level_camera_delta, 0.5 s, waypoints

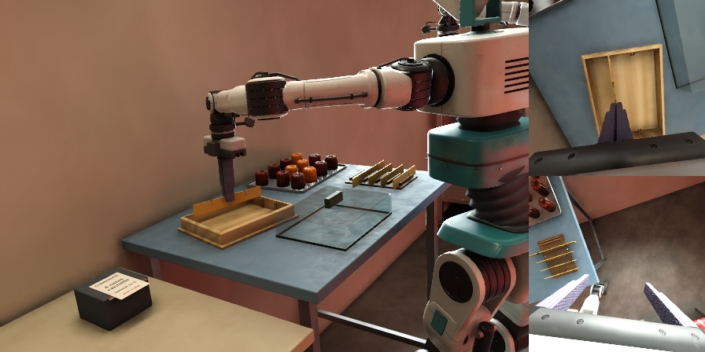R 589 252 1707, 0 100 0, 89 0 45, 128. L -142 431 1323, -3 100 -3, 66 0 -75, 2. Base. Camera 508, -3 28 96, 99 10 0

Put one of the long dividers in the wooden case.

L502510502500501500499 B500500500
